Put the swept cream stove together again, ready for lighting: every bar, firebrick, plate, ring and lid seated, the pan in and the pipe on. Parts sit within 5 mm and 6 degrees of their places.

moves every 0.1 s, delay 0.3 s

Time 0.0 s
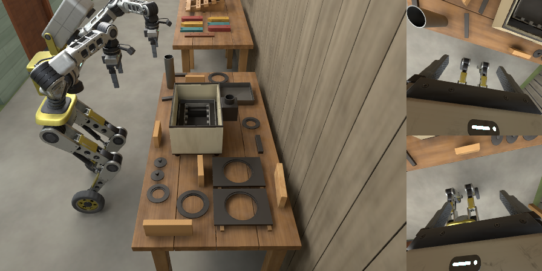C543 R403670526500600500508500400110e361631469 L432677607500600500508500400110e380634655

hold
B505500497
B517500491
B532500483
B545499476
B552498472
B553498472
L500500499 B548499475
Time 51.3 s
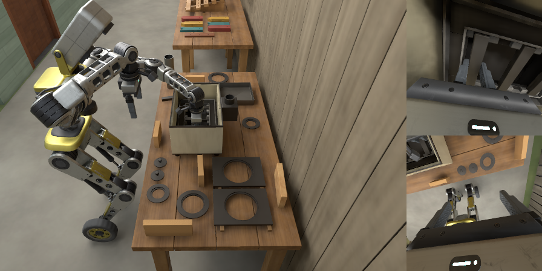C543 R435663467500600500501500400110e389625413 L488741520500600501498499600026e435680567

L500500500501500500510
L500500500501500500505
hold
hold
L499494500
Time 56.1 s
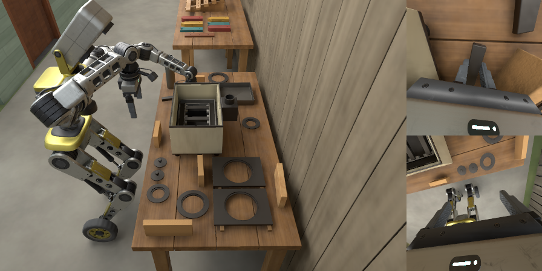C543 R435663467500600500501500400110e389625413 L477763607499600500518500598026e412687630

L501441499
L500437499
L500436497
L501437493500499500500
L501440485500498500500
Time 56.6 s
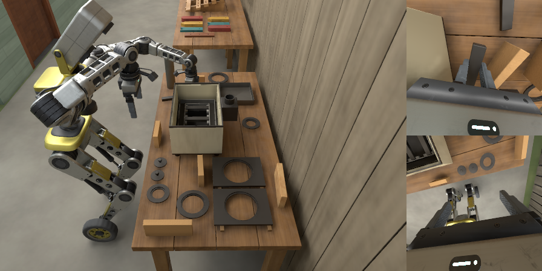C543 R435663467500600500501500400110e389625413 L478736607500600500518500598026e411677633

L502446475501497501500
L504464460501496501500e519481479
L505485447501495501500
L505506443501494501500
L505522445501494501500
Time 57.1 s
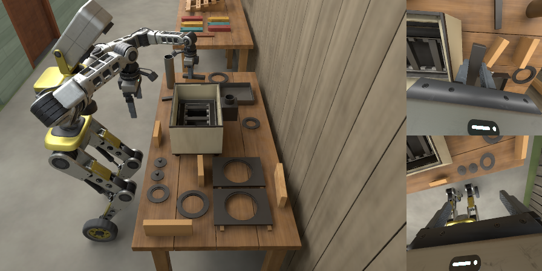C543 R434663467500600500501500400110e389625413 L478708599499600500514500599026e416665628

L504534450501494501500
L504539454501495501500
L503538460501496501500
L503535466501497500500
L502528477500497500500
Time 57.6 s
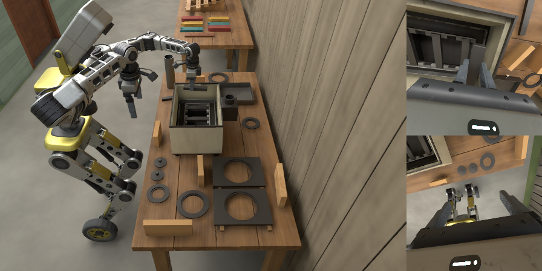C543 R435663467500600500501500400110e389625414 L482720567495600503503497600026e428670611

L501519486
L501509494
hold
hold
hold
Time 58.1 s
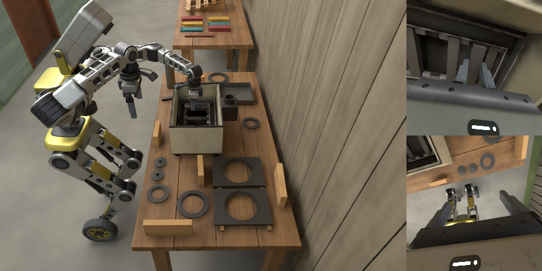C543 R435663467500600500501500400110e389625413 L483734556494600503498497600026e432676602

L499503501501500499500
L499507501
L501506501502500499500
L504503500503500498500
L503504499504501496500
L500506499504501495500
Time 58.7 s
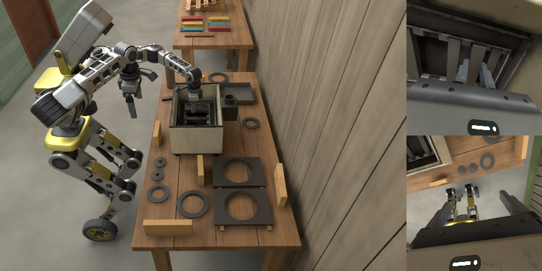C543 R435663467500600500501500400110e389625413 L482736556495600504498496600026e432677602

L499504498
L499501497499500499500
L499502498494500500500
L499504501491499500500
L500505501494500500500
